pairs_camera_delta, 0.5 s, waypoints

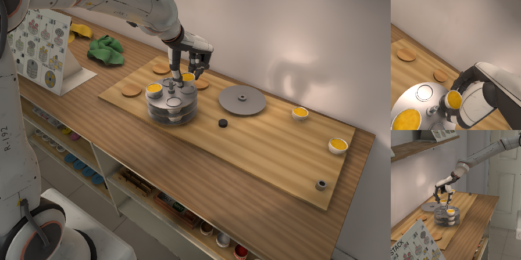R -27 -176 905, 0 71 70, 62 -55 56, 46, tips 21 32 177, 34 99 178, 9 98 178, -15 61 79, -31 60 73. Base. Camera 1514, 1 -71 -70

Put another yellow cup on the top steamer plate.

position x=+2 y=+13 z=+14 rotation rx=+0.0 ry=-0.3 rz=+0.3 grip=-14 thumb thumb_x=+1 thumb_y=+15 thumb_z=-3 index index_x=-1 index_y=-8 index_z=-2 middle middle_x=+1 middle_y=-7 middle_z=-3 ring ring_x=+0 ring_y=+1 ring_z=+0 little little_x=+1 little_y=+0 little_z=+0 | base forward=+0 left=+0 turn_left=+0.0
